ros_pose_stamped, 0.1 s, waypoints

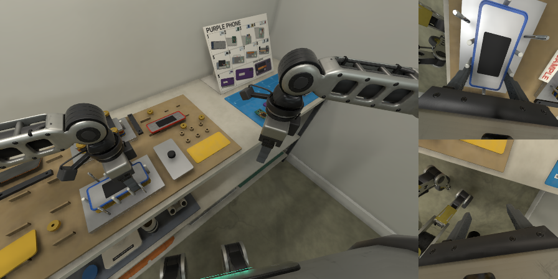R 350 -208 135, 1 -1 -100, 82 -57 1, 79. L 365 178 59, 0 0 -100, 89 45 0, 75. Base. Head -10 50. Camera 116 -13 476, 63 -11 -77, -17 -99 0
right_pose: {position: {x: 0.3501, y: -0.2081, z: 0.1348}, orientation: {x: 0.886, y: 0.463, z: 0.003, w: 0.005}}
right_gripper: {position: 0.0790}
left_pose: {position: {x: 0.3653, y: 0.1782, z: 0.0591}, orientation: {x: -0.525, y: -0.851, z: -0.001, w: 0.000}}
left_gripper: {position: 0.0746}
base: {forward: 0.0000, left: 0.0000, turn_left: 0.000}
head: {pan: -0.169, tilt: 0.871}

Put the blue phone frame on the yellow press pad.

right_pose: {position: {x: 0.3498, y: -0.2090, z: 0.1350}, orientation: {x: 0.886, y: 0.463, z: 0.003, w: 0.005}}
left_pose: {position: {x: 0.3653, y: 0.1781, z: 0.0528}, orientation: {x: -0.519, y: -0.855, z: 0.000, w: 0.000}}
left_gripper: {position: 0.0630}
base: {forward: 0.0000, left: 0.0000, turn_left: -0.001}
head: {pan: -0.166, tilt: 0.867}
